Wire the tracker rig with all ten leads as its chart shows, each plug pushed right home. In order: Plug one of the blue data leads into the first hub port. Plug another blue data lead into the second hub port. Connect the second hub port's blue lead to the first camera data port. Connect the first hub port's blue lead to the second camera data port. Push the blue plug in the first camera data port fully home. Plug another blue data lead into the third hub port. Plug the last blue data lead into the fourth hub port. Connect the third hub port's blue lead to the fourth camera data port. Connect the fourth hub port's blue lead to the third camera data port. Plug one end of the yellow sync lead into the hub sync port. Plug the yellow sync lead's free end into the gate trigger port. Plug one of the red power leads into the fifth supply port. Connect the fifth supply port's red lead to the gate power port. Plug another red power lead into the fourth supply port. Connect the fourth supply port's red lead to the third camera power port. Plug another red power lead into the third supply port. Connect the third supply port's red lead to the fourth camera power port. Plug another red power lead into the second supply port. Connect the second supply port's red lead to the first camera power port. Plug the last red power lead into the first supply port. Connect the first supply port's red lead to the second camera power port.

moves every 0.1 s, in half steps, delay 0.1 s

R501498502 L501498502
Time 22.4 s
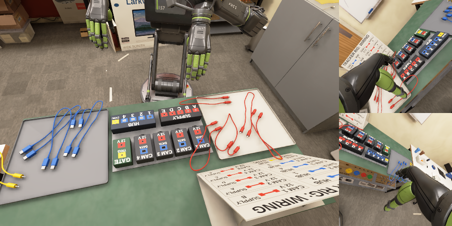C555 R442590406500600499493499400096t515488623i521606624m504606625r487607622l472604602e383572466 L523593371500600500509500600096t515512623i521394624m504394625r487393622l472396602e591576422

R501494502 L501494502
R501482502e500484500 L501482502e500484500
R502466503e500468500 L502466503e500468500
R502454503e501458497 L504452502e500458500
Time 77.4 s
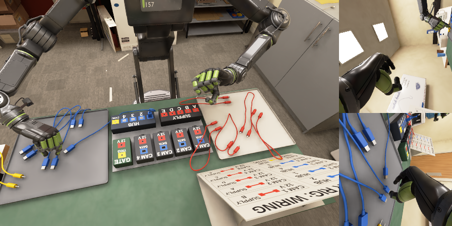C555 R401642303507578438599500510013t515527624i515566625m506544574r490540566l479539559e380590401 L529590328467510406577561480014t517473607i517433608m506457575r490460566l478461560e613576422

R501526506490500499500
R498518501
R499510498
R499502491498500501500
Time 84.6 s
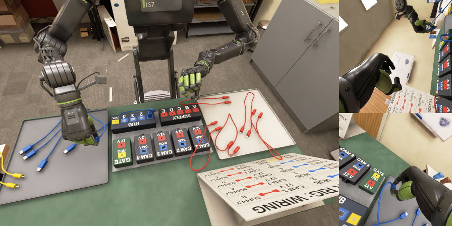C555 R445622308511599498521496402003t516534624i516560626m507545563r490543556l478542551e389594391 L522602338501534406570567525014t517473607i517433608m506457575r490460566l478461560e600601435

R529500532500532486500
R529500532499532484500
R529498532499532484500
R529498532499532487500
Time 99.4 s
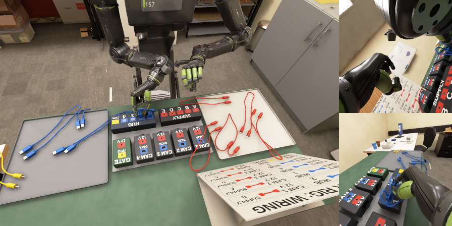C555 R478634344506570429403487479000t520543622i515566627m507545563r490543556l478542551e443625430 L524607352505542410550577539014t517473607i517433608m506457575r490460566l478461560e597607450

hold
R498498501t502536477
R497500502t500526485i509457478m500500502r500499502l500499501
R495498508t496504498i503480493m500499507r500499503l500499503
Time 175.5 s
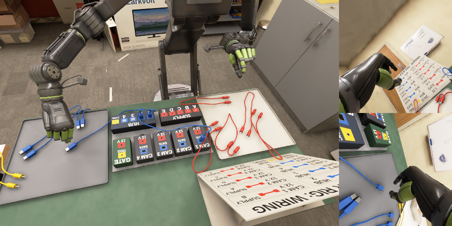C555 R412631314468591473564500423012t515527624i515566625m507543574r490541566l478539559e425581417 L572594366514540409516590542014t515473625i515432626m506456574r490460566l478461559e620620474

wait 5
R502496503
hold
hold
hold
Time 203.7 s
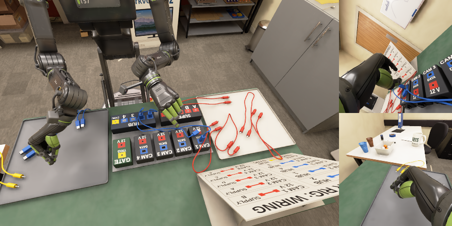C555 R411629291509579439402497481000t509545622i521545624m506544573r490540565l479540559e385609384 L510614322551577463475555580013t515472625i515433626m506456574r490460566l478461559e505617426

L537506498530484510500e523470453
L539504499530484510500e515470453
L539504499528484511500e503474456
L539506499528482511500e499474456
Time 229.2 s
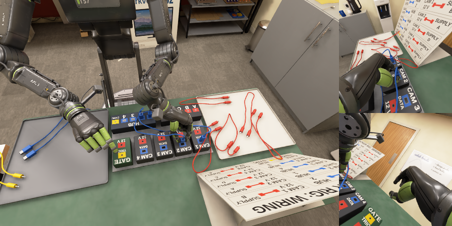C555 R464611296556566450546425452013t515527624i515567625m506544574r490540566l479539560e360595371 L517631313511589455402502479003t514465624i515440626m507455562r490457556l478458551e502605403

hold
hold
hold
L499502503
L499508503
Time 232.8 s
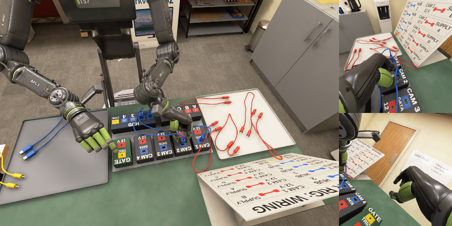C555 R464611296556566450546425452013t515527624i515567625m506544574r490540566l479539560e360595371 L518632313513584448402503480003t514466624i517440626m507455562r490457556l478458551e503607407

L499506503t503479493i503521492
Lt503476491i503524490
Lt503474490i503526488
Lt503471488i501529486
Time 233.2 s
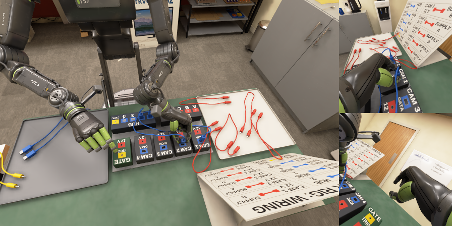C555 R464611296556566450546425452013t515527624i515567625m506544574r490540566l479539560e360595371 L518632313514584448402503480002t515465624i520440626m507455562r490457556l478458551e503607407

Lt504470487i500530485
L502500503t505469486i503532484
L502492503499500503500i504532484
L502486503
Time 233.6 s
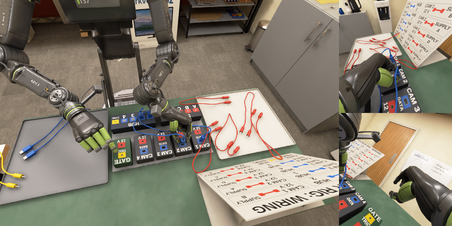C555 R464611296556566450546425452013t515527624i515567625m506544574r490540566l479539560e360595371 L518632313513584448402503480002t513465624i516441626m507455562r490457556l478458551e503607407

Lt506470487i506529486
Lt505478492i504522491
Lt504484495i502516494
Li499516494
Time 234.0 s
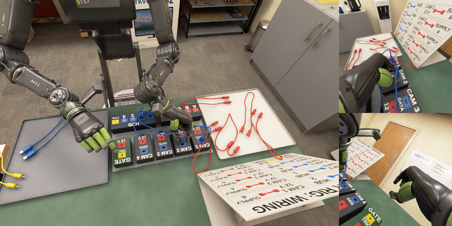C555 R464611296556566450546425452013t515527624i515567625m506544574r490540566l479539560e360595371 L518631313513584448402502480002t512465624i519441626m507455562r490457556l478458551e504607407

hold
hold
hold
hold
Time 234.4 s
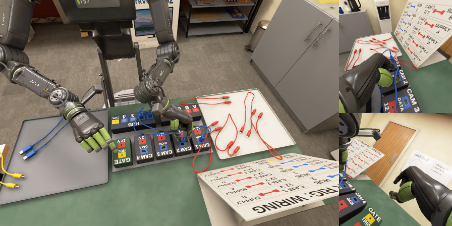C555 R464611296556566450546425452013t515527624i515567625m506544574r490540566l479539560e360595371 L518631313513584448402502480002t512465624i516440626m507455562r490457556l478458551e504607407

Lt504485496i502515495
Lt504487497i501513496
Lt504489497i501511496
Li501511497m500500501
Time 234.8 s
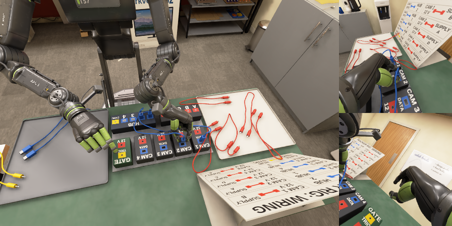C555 R464611296556566450546425452013t515527624i515567625m506544574r490540566l479539560e360595371 L518631313513584448402502480003t512466625i516440626m507455562r490457556l478458551e504607407

Lt503490497i502510497r500500501l500500501
Lm500500502r500501502
L500498500498498501500t502491498i501509498m500501502l501501502
L500498500493492500500m500501503r500501502
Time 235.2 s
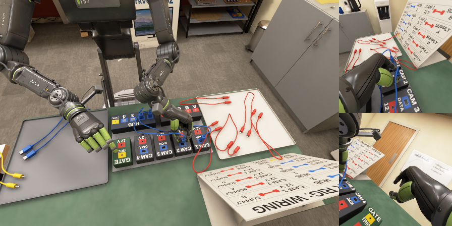C555 R464611296556566450546425452013t515527624i515567625m506544574r490540566l479539560e360595371 L518631313513584448402502480003t513466625i516440626m507455563r490457557l478458551e504607407

L498500501489486497500t502492498l501501502
L499502503488484496500t502491498
L501500502488486496500m500500501r500500501
L499500503492492498500
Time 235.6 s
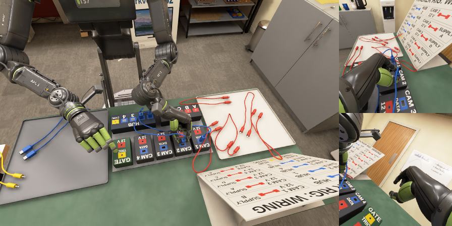C555 R464611296556566450546425452013t515527624i515567625m506544574r490540566l479539560e360595371 L518631313520580443405502470003t513466625i515440627m507456566r490458559l479459553e501608406

L499500503m500500501
Ll500500501
hold
Lt503489497i502511497
L501500502t502488496i502512496m500500499l501500499
L501504502r500500499
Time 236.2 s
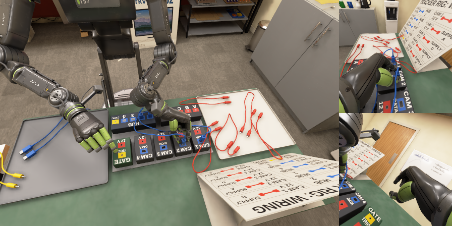C555 R464611296556566450546425452013t515527624i515567625m506544574r490540566l479539560e360595371 L518631313521578441405501468003t513466625i516440627m507456567r490458559l478459554e500608407

L500508504m500499498r500500498l500499498
L500508504r500499498
L499504503502500499500t503487497m500500498
Lt503486496i502513496r500499499l500500499
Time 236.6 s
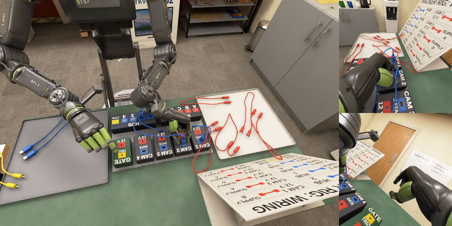C555 R464611296556566450546425452013t515527624i515567625m506544574r490540566l479539560e360595371 L519633313521578441405501468003t513466625i516441626m507455565r490458558l478459553e500608407

Lt502484495i502515495m500500498
Lt503482494i503517494r500500499
Lt503478493i504521492
L499504503t504471489i505528488
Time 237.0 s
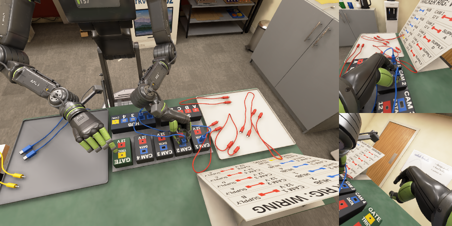C555 R464611296556566450546425452013t515527624i515567625m506544574r490540566l479539560e360595371 L518633313522578442405502468003t514466625i516440626m507455563r490457557l478459552e500608407

L499506503502500499500t504471488i504529487
L500506504t504471488
L500508504502500499500l500499499
L499508503502500499500
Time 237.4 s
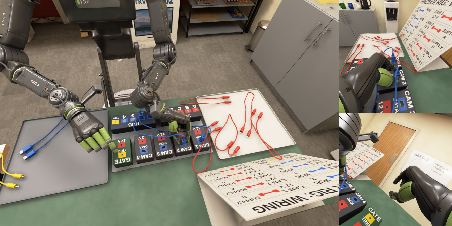C555 R464611296556566450546425452013t515527624i515567625m506544574r490540566l479539560e360595371 L518633313522578442405503468002t514465625i516441626m507455563r490457556l478458551e500608407

hold
hold
hold
L500506504502500499500t506461480i508538479
L500508504t507457477i509541475
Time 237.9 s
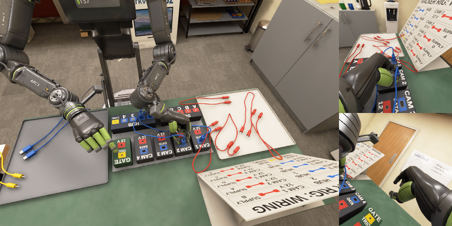C555 R464611296556566450546425452013t515527624i515567625m506544574r490540566l479539560e360595371 L518634313523578442405503467002t514465625i516441626m507455563r490457556l478458551e500608407

L499512503503500498500t507457476i509542474
L500514504505500497500
L500518504505500497500
L500522504505500497500
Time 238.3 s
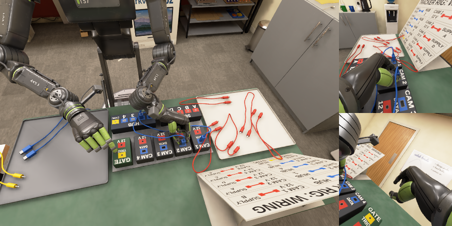C555 R463611296556566450546425452013t515527624i515567625m506544574r490540566l479539560e360595371 L518634313525579443406506468001t514464625i516440626m507455563r490457556l478458551e499608406

L501524506507500496500
L501528506507500496500
L501524506507498496500
L503528508507498496500
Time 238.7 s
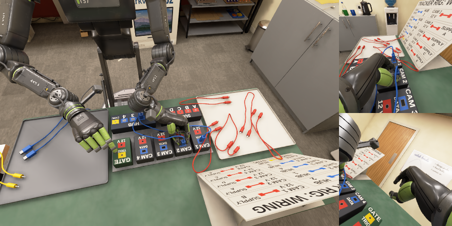C555 R463611296556566450546425452013t515527624i515567625m506544574r490540566l479539560e360595371 L518636313527579445406510468001t515463624i516439627m507455563r490457556l478458551e499608406

L503528508
L505528509
L505528509506500501500
hold
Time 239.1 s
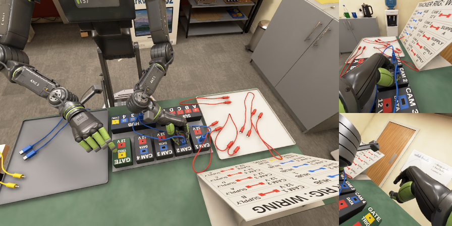C555 R463611296556566450546425452013t515527624i515567625m506544574r490540566l479539560e360595371 L517637313529578445406512468000t517461624i516437627m507455563r490457556l478458551e498607405

hold
hold
L506508506503498501500
R503498501 L502492503500500500500
L502490503
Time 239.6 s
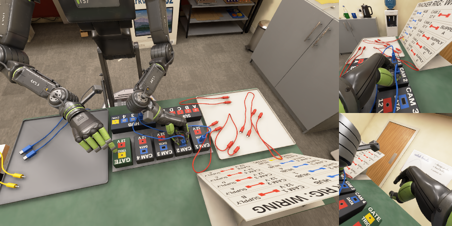C555 R464612296556566450546425452013t515527624i515567625m506544574r490540566l479539560e360595371 L517636313529579445406513469000t517460623i516437627m507455563r490457556l478458551e498608406

hold
hold
hold
L502498503t504463479e506494494
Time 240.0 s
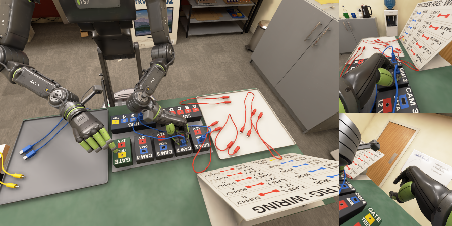C555 R464611296556566450546425452013t515527624i515567625m506544574r490540566l479539560e360595371 L517636313529579445406513469000t517460623i515437627m507455563r490457556l478458551e498608406

L502500503t502473487i506536483m500500502r500501502l501501502
L501498509t499494497i502515494m499500504r500503504
L500494514t499510500i500499498m499502508r500502508l501503507
L496486524t498512501i499496499m499501509l500502504
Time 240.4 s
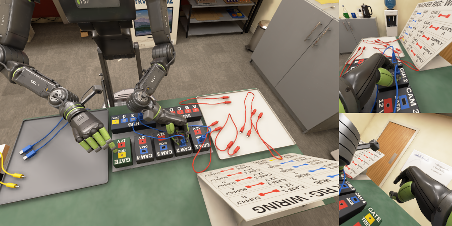C555 R464611296556566450546425452013t515527624i515567625m506544574r490540566l479539560e360595371 L517636314529578445406513469003t517465624i516438626m506456567r490460561l478459554e499608407

L491478534t497511500i499495499r500500505
L492464533t498506501m500500502l500500502
L494452528t500501500i500499500m500500502r500500502
L493442523m500500501
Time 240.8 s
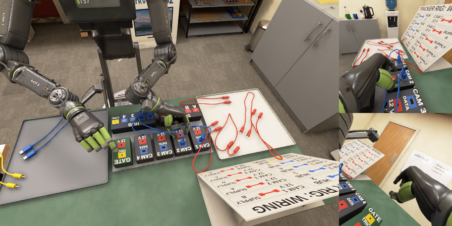C555 R464611296556566450546425452013t515527624i515567625m506544574r490540566l479539560e360595371 L516629321529578445406513469014t515474624i515433625m506457573r490460566l478461558e501610410

L495438522l501500502
L499448517t500499500i500501500
L500464512
L499482506
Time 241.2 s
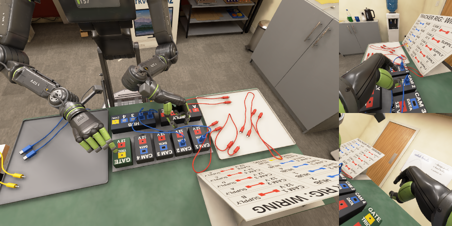C555 R464611296556566450546425452013t515527624i515567625m506544574r490540566l479539560e360595371 L515619324529579445406513469013t515473624i515433625m506457574r490460566l479461559e502610410

Le506496494
hold
hold
hold
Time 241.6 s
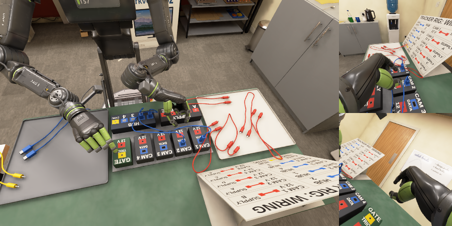C555 R464611296556566450546425452013t515527624i515567625m506544574r490540566l479539560e360595371 L515618324529579445406513468013t515473624i515434625m506457574r490460566l479461560e503609410

hold
L509498492498500501500t500501500
L523500481497502502500
L547506480496506505500
L566510489494510509500
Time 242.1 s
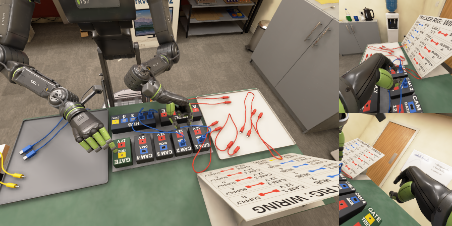C555 R463611296556566450546425452013t515527624i515567625m506544574r490540566l479539560e360595371 L520619321527578443405511470013t515473624i515434625m506457574r490460566l479461560e506609410

L576512516491512512500
L571510543490512511500e562514570
L552506546491510508500
L529504536494508506500
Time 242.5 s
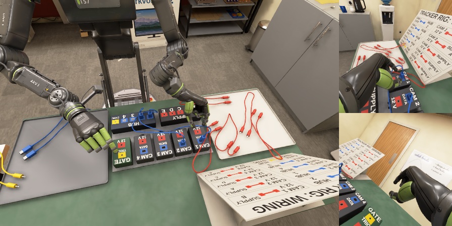C555 R464611296556566450546425452013t515527624i515567625m506544574r490540566l479539560e360595371 L533621326517576437403502477013t515474624i515434625m506457574r490460566l479461560e515611419

L512500519
L501498506
hold
hold
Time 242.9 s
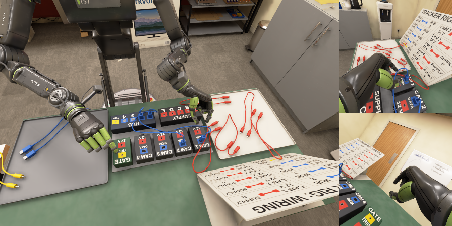C555 R464611296556566450546425452013t515527624i515567625m506544574r490540566l479539560e360595371 L536622329513575436402500480013t515474624i515434625m506457574r490460566l479461560e519612426

hold
hold
L501508497
L503520489
L506532482
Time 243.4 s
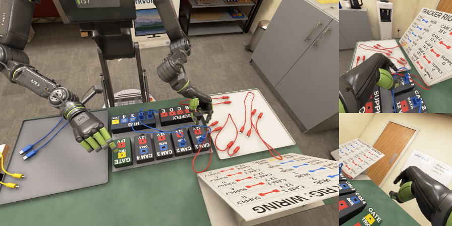C555 R464611296556566450546425452013t515527624i515567625m506544574r490540566l479539560e360595371 L536624328513576436402500480013t515474624i515434625m506457574r490460566l479461560e518612425

L505538478
L504532476
L504522476
L504512476
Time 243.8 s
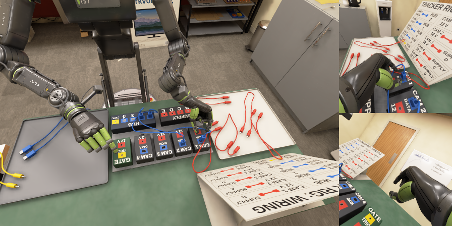C555 R464611296556566450546425452013t515527624i515567625m506544574r490540566l479539560e360595371 L538631322513575436402500480013t515474624i516434625m506457574r490460566l479461560e516612423

L503508479
L503506486
L502502492i499499500
L501500497
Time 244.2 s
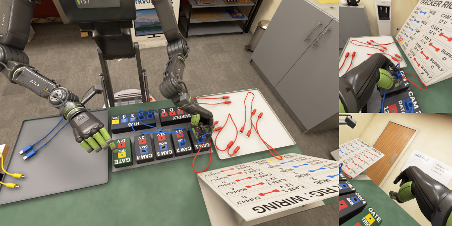C555 R464611296556566450546425452013t515527624i515567625m506544574r490540566l479539560e360595371 L538633318513575436402500480013t515474624i515434625m506457574r490460566l479461560e515611420

hold
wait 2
Lt500495500i500505500
hold
Lt500495500
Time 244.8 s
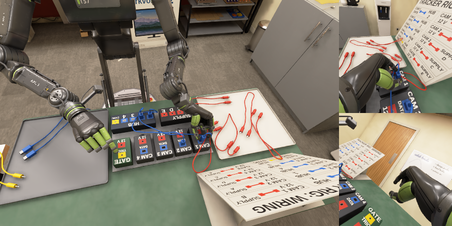C555 R464611296556566450546425452013t515527624i515567625m506544574r490540566l479539560e360595371 L538633318513575436402500480010t515472624i515435625m506457574r490460566l479461560e515611419

Lt500501500i501505500
Lt500501500i501505500
Li501505500
Li500505500
